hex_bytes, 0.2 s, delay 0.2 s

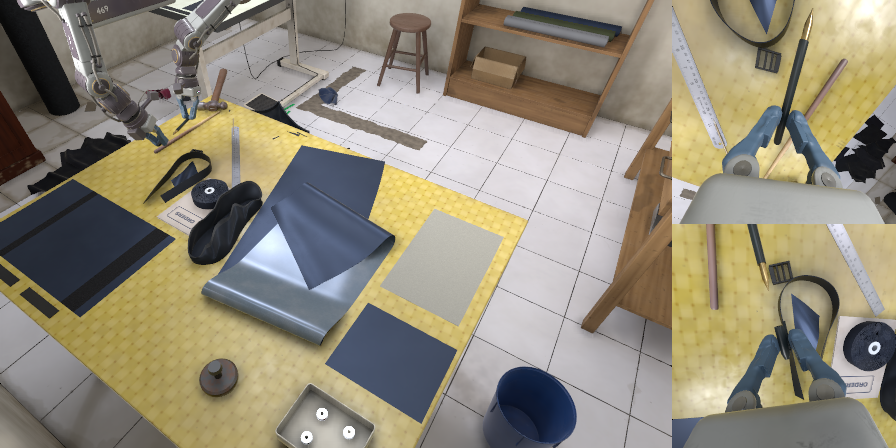R -514 734 1046, 31 91 27, 94 -24 -25, 11. L -469 745 1203, -9 94 -32, -96 0 28, 7. Base. Camera 846, 0 72 69, 100 0 0

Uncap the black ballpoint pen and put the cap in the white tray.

800800800800800800FFE800800800800800800FFB800800800
